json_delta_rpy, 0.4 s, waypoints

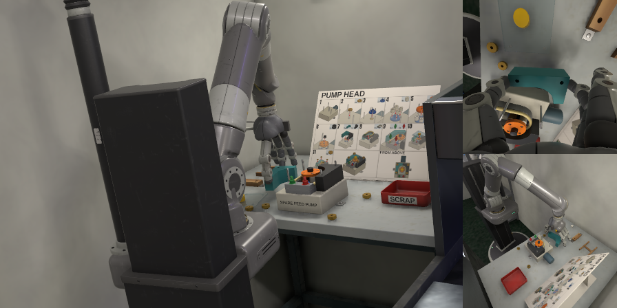R 616 114 89, -1 0 -100, 100 8 -1, 109, tips 0 -69 176, 30 107 171, 0 64 178, -30 96 175. Camera -987 -661 597, 84 48 -24, 46 -87 -16

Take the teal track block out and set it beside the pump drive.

{"arm": {"position": {"x": -0.1, "y": 1.4, "z": -36.9}, "rotation": {"roll": 0.2, "pitch": -0.4, "yaw": -0.1}, "grip": 0.62, "thumb": {"thumb_x": 0.0, "thumb_y": 22.8, "thumb_z": 0.4}, "index": {"index_x": 0.0, "index_y": 0.8, "index_z": -1.0}, "middle": {"middle_x": 0.0, "middle_y": -34.4, "middle_z": -2.9}, "ring": {"ring_x": 0.0, "ring_y": -0.1, "ring_z": 0.1}}}
